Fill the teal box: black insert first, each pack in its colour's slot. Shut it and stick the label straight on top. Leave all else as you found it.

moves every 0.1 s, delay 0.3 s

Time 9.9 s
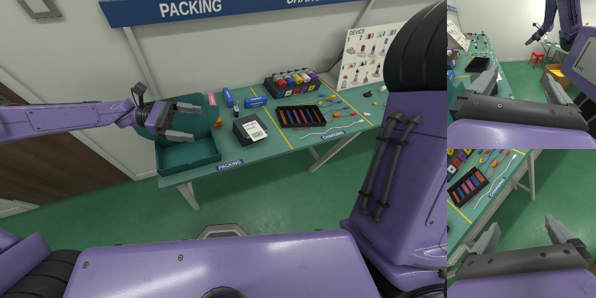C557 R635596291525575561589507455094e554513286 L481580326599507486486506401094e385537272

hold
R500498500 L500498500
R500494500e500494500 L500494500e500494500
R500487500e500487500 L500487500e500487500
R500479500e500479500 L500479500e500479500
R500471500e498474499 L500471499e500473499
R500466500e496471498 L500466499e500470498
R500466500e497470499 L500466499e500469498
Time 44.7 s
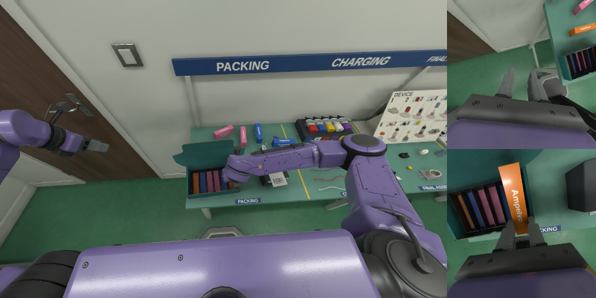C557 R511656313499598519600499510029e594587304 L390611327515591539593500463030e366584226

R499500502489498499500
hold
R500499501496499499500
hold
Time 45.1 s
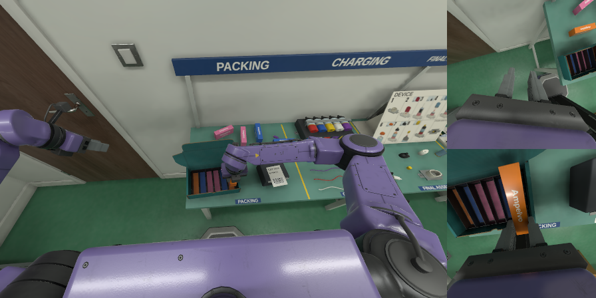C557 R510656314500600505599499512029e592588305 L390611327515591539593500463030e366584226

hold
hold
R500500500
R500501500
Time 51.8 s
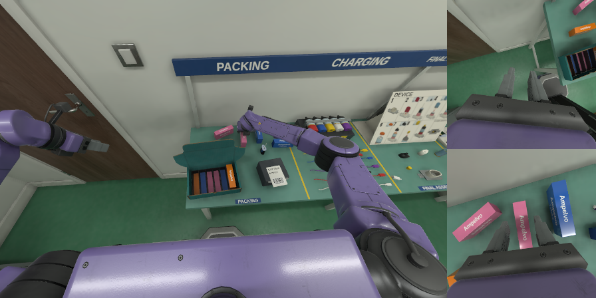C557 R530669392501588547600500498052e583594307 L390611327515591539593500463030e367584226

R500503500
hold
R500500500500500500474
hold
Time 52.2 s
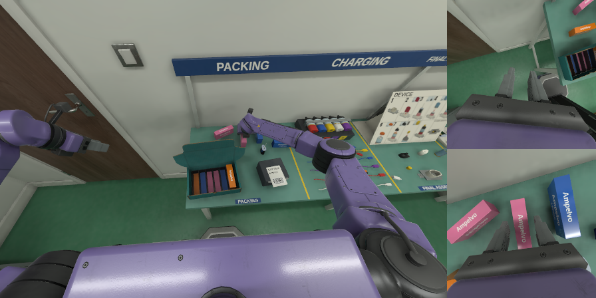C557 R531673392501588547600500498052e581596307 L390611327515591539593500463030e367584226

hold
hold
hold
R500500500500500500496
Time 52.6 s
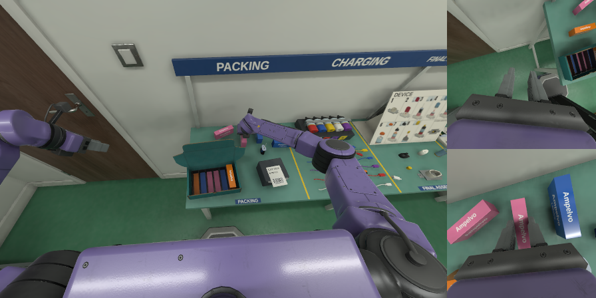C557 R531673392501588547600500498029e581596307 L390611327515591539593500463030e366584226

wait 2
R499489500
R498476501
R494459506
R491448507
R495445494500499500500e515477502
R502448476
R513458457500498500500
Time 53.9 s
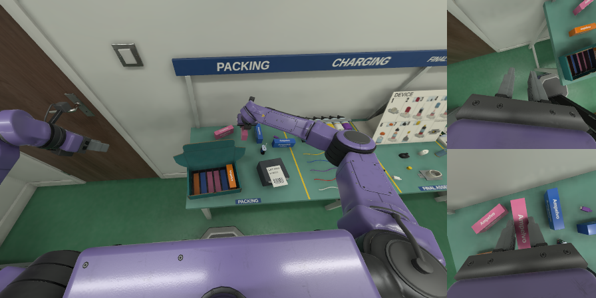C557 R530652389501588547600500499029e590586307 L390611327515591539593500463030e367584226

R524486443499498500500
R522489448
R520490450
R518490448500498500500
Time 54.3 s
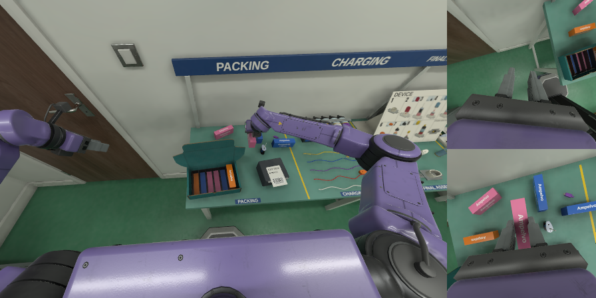C557 R538643368499588548600500501029e609580295 L390611327515591539593500463030e366584226

R515491442
R508493436499497500500e526498465
R498496432499497500500
R482502435499496500500
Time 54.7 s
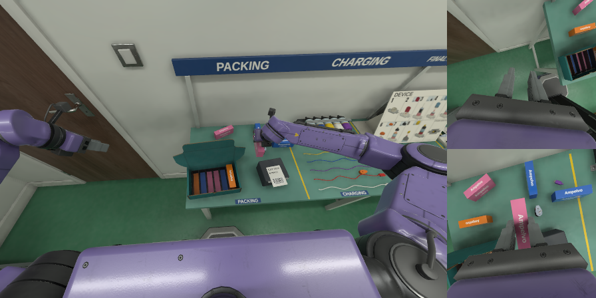C557 R544640353498588548600500503029e618577285 L390611327515591539593500463030e366584226

R466508442500496500500
R451513455500496500500
R441517468
R434520479499497500500
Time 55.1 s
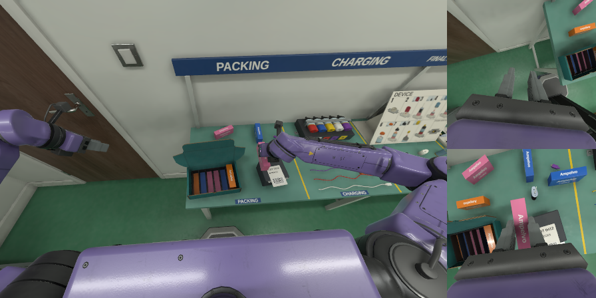C557 R542639333497588547600500506029e622578280 L390611327515591539593500463030e366584227

R432522488500497500500e439521553
R430522493500497501500e434524546
R431522497500497501500
R433521499500497501500
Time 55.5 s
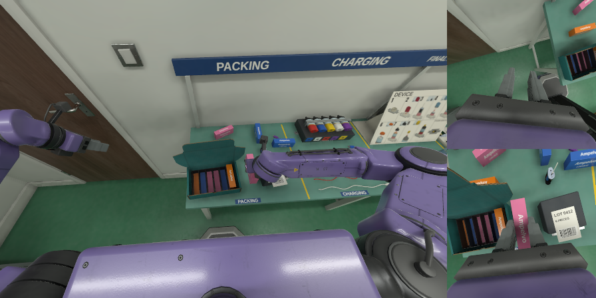C557 R528643324496588547600500509029e613581291 L390611327515591539593500463030e366584226

R437520501
R448517501
R460513501500498501500
R476507501
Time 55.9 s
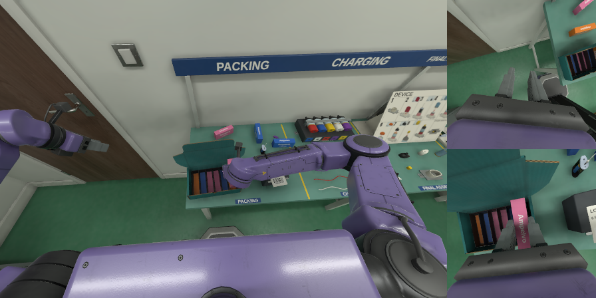C557 R507650323494588547599500512029e593588305 L390611327515591539593500463030e366584226

R488503501
hold
R499500500500500500500
hold
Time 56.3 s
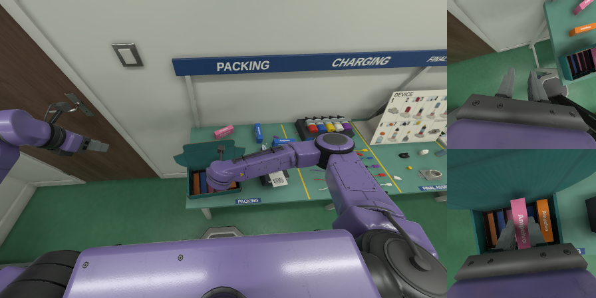C557 R493655323493588547599500514029e579592309 L390611327515591539593500463030e367584226

hold
R500507501501500499500
R499514502
R499522502
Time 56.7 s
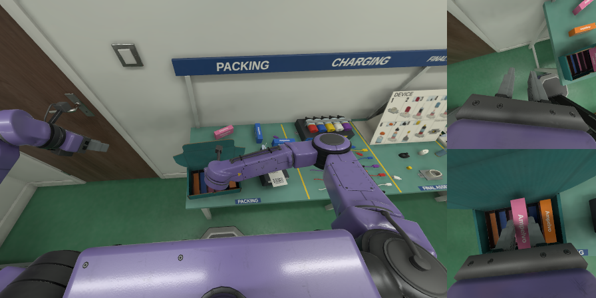C557 R492655323493588547599501514029e577592309 L390611327515591539593500463030e366584226

R499525502
R500526500
R500523500
R500521499
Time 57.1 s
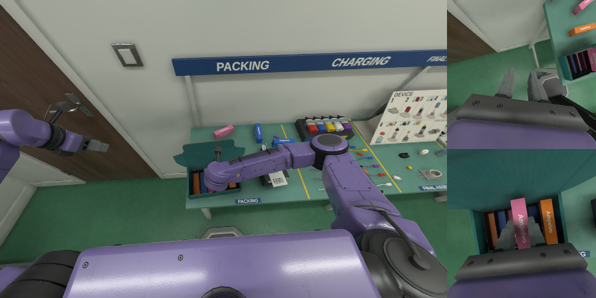C557 R491659324494588547599500514029e576595309 L390611327515591539593500463030e366584226

R501520500
R500518500
R500514500
R500509500
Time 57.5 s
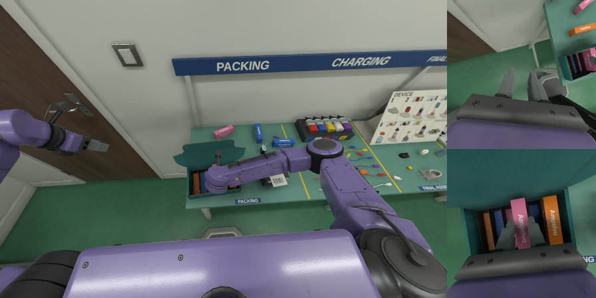C557 R491666324493588547599500514029e576597308 L390611327515591539593500463030e366584226

hold
hold
hold
hold
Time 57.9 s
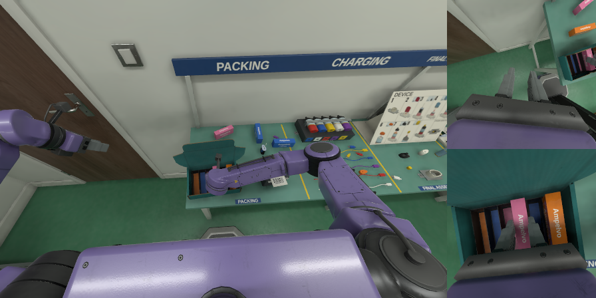C557 R491671324493588547599500514029e575600307 L390611327515591539593500463030e367584226

R500500500500501500510
R500500500500501500504
R501494500
R503483501
R515475504
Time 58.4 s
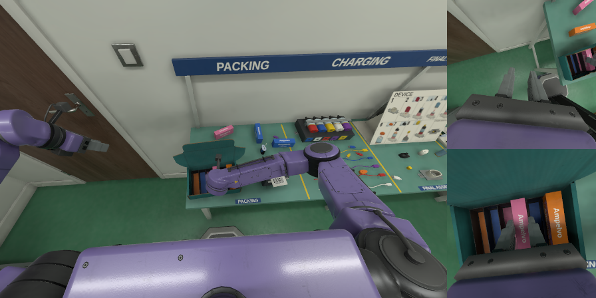C557 R491671324493588547599500514039e575600307 L390611327515591539593500463030e367584226

R533474508e535484496
R551476513500501500519
R563480515
R569481517
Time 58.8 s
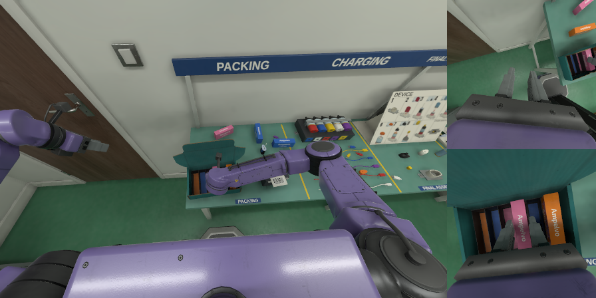C557 R493667324494588547599500514033e579597307 L390611327515591539593500463030e367584226

R570482517500501500500
R569481519500502499500
R568481523
R565480529500502499500
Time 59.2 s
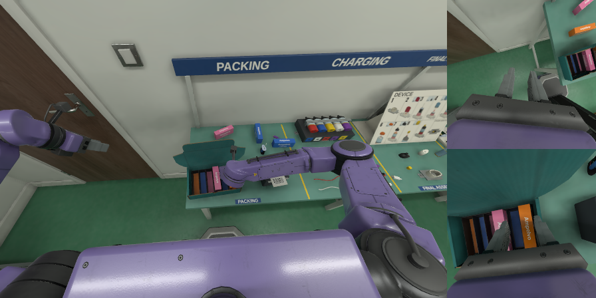C557 R511660328494588547599500513052e599590300 L390611327515591539593500463030e366584226

R562480536500503500500
R554480543500503500500
R545480551500504500500e517489482
R533481553
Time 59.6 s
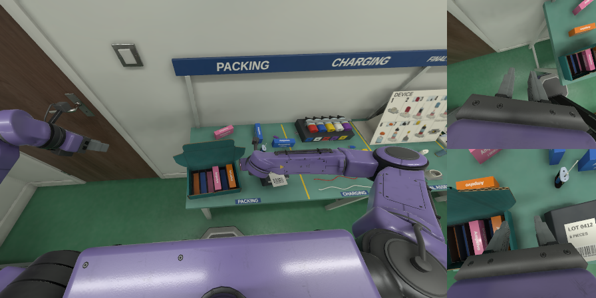C557 R530655334495588547599499512052e612585292 L390611327515591540593500463030e367584226

R522484552500503500500
R514488551500503500500
R509492553500503500500
R508498558500503500500
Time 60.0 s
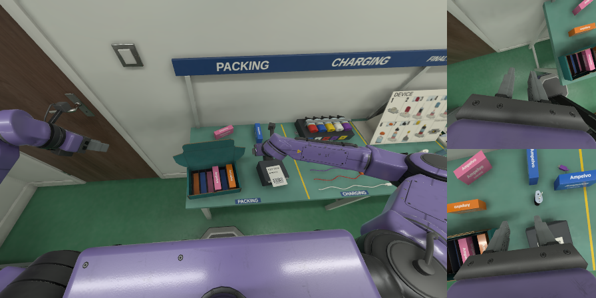C557 R545649348496588547600500508052e618580285 L390611327515591540593500463030e366584226

R508505564500503500500
R509516566
R509525567500502500500
R509533562501502500500
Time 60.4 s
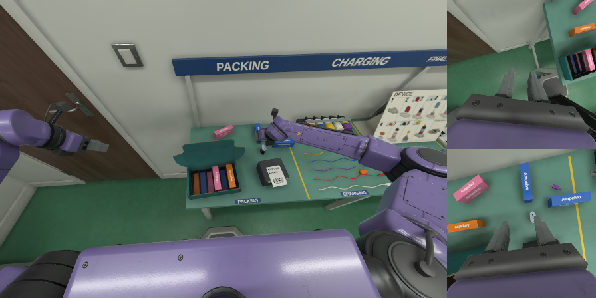C557 R549646367498588547600500505052e613580291 L390611327515591540593500463030e366584226

R509537557
R507537547501501500500
R506532537
R504524524
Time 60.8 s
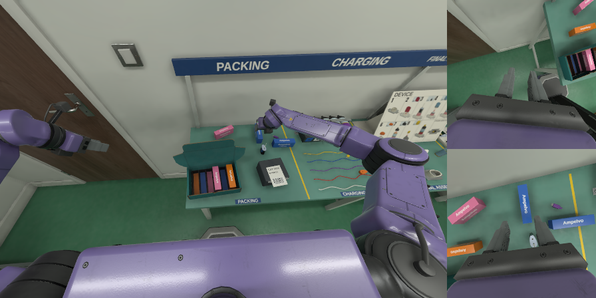C557 R552654387499589546600500503052e603584299 L390611327515591539593500463030e366584226

R503514514
hold
hold
hold
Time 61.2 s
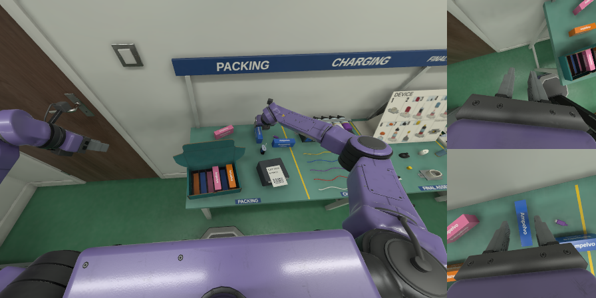C557 R554662397499588547600500502052e595588303 L390611327515591539593500463030e366584226

hold
R500509500
R500518499
R500524499
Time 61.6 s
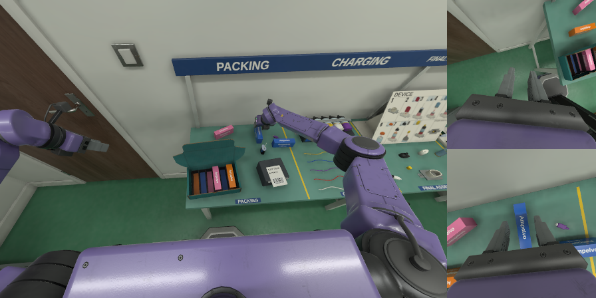C557 R554664399499588547600500502052e594589304 L390611327515591539593500463030e366584226

R500523499e492515499
R500518500
R500512500
hold
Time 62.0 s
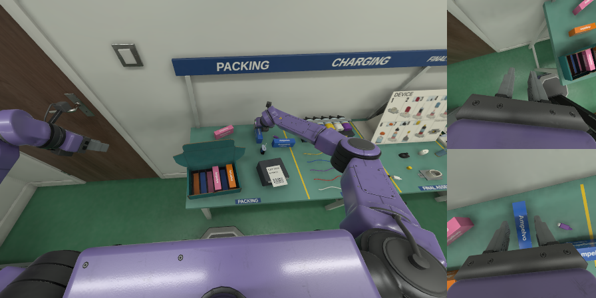C557 R554669399499588547600500502052e592591304 L390611327515591539593500463030e366584226

hold
hold
R500500500500501500474
hold
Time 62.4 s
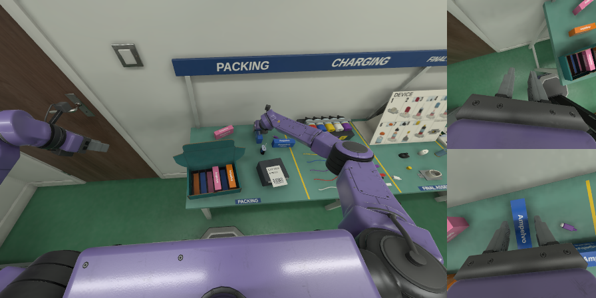C557 R554673399499588547600500502052e591594304 L390611327515591539593500463030e366584226

hold
hold
hold
R500500500500500500496
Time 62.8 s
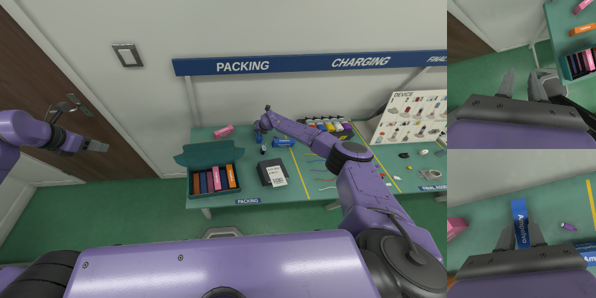C557 R554673399500588547600499501029e590594304 L390611327515591539593500463030e367584226

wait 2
R499488499
R496476498
R486461495
R475451490500499501500
R468445483
R467443475500498500500
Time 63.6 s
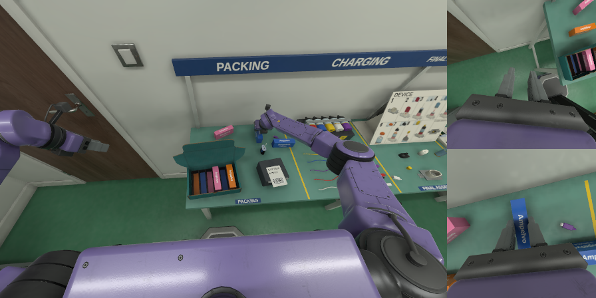C557 R554671399500588547600499501029e591593303 L390611327515591539593500463030e366584226

R476448463
R489454451499497500500
R504463441499497500500
R515471436499497500500
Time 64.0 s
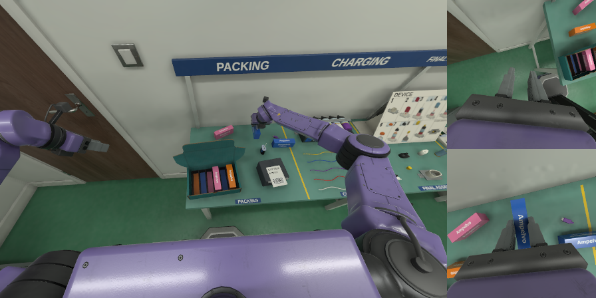C557 R545653394499588547600500502029e597584303 L390611327515591539593500463030e367584226

R521478435499497500500e546490461
R524484438499497500500e543493458
R523488444499497500500
R522491449
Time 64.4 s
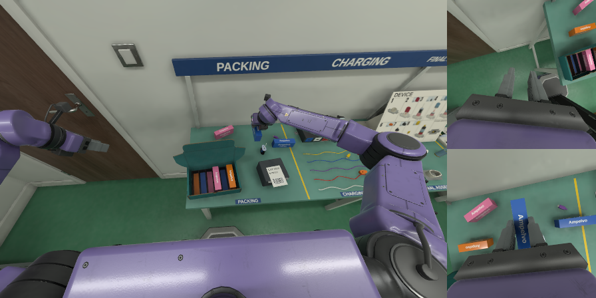C557 R545642377498588547600500505029e610577295 L390611327515591539593500463030e366584226

R520493448500497500500
R516495444
R506497438500497500500
R492500434499497500500
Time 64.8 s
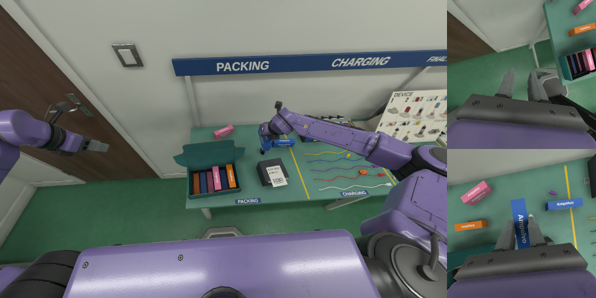C557 R551638362496588547600500508029e618576285 L390611327515591539593500463030e366584226

R473505438499497500500
R457509446499497500500
R444513457
R436515467e466515552
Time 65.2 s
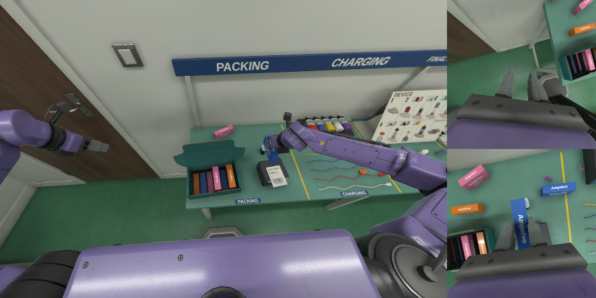C557 R553637344495588547599500511029e626575273 L390611327515591539593500463030e366584226

R432516476e454519560
R429516482500499501500
R428516487
R427516489
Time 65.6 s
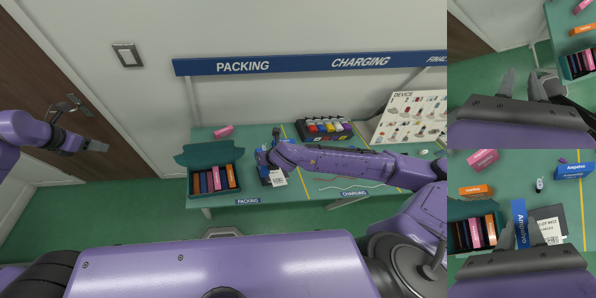C557 R537641329494588546599500513029e618578285 L390611327515591539593500463030e366584226

R427517491
R427517491
R426517492
R427516492
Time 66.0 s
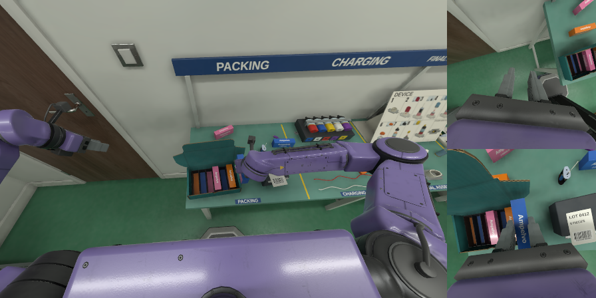C557 R518645325493588546599500514029e604582299 L390611327515591539593500463030e366584226

R429516492e427519513
R434515493
R445512494
R458509496
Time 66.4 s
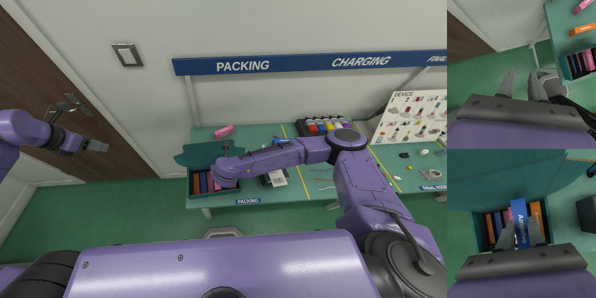C557 R495650323494588546599500514029e581587310 L390611327515591539593500463030e366584226

R475505497
R487502499
hold
hold
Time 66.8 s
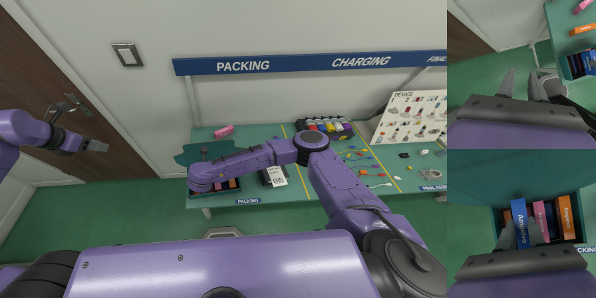C557 R476655321493588547599500514029e560592311 L390611327515591539593500463030e367584226

hold
hold
R500507501
R500514502500500499500
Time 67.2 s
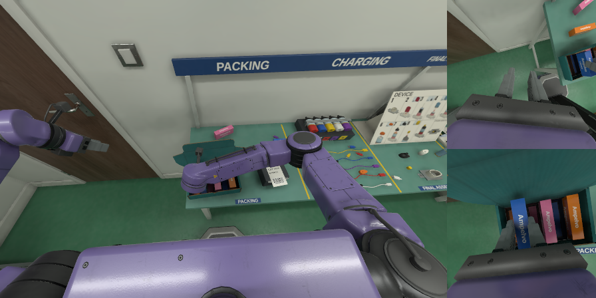C557 R474655321493588547599501514029e559592311 L390611327515591539593500463030e366584226

R499522502
R499525502
R499526501
R500524500501499500500
R500521500
